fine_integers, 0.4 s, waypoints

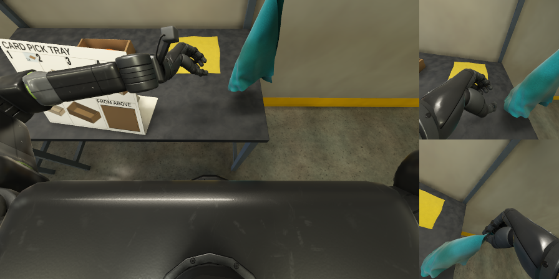R 493 -153 410, 19 -15 -97, 92 -31 23, 0, tips 13 43 124, 22 50 126, 3 48 126, -13 47 122, -28 49 109. L 460 21 221, 19 -74 -64, -98 -20 -7, 30, tips 15 -24 124, 21 -69 125, 4 -69 125, -13 -70 121, -28 -72 109. Base. Head 0 66. Camera 60 0 573, 39 0 -92, 0 -100 0
49256,-15307,40967,23706,16792,1041,0,1304,4305,12382,2246,5038,12572,308,4841,12634,-1285,4650,12164,-2785,4871,10869,45959,2062,22135,18923,-15931,9455,3005,1488,-2420,12405,2091,-6938,12501,414,-6911,12501,-1259,-6976,12148,-2787,-7228,10898,0,0,0,8,11519

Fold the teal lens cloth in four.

50692,-14474,41035,25423,14006,606,0,1632,5974,11696,1988,3645,11963,422,4082,12217,-1283,4718,12162,-2789,4922,10916,45964,2073,22127,18922,-15938,9452,3047,1499,-2386,12411,2088,-6959,12505,415,-6875,12459,-1262,-7019,12152,-2780,-7212,10897,-1,-16,0,11,11515
